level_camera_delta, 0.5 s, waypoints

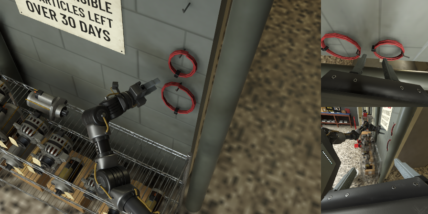R 551 1051 345, -75 38 54, 46 -28 84, 110. L 9 1193 898, 77 12 63, 23 -97 -10, 46. Camera 1620, 2 83 55, 100 -3 0

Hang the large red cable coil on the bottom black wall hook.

done
